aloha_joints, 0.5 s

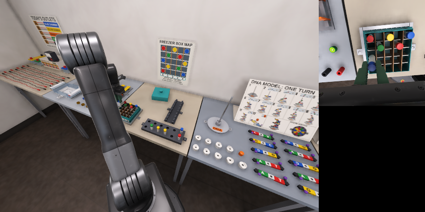R joints -1 40 74 0 66 51, 610 -52 919, 0 0 -100, -76 -65 0, 17. Torso joints 395. Base. Camera -92 -36 1443, 67 -32 -67, -43 -90 0
[-0.024, 0.700, 1.291, 0.000, 1.150, 0.893, 0.15, 0.395, 0.000, 0.000, 0.000]

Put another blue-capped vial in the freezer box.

[-0.024, 0.739, 1.314, 0.000, 1.088, 0.892, 0.13, 0.395, 0.000, 0.000, 0.000]
